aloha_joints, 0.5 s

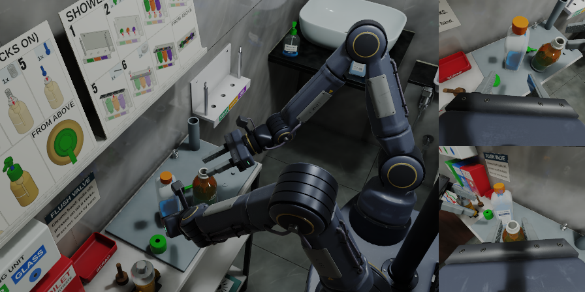R joints -9 32 1 120 142 27 2, 529 -12 172, 66 61 -44, 68 -74 0, 42. L joints -15 23 -24 117 74 21 67, 520 162 149, 57 -42 -71, -59 -81 1, 70. Torso joints 542. Base. Camera 100 729 1098, 34 -63 -70, -88 -48 1
[-0.259, 0.410, -0.412, 2.036, 1.287, 0.368, 1.175, 0.64, -0.165, 0.566, 0.023, 2.096, 2.471, 0.477, 0.029, 0.38, 0.542, 0.000, 0.000, 0.000]

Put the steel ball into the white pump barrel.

[-0.260, 0.410, -0.413, 2.035, 1.285, 0.368, 1.177, 0.64, 0.170, 0.497, 0.310, 2.027, 1.800, 0.227, 0.531, 0.31, 0.542, 0.000, 0.000, 0.000]
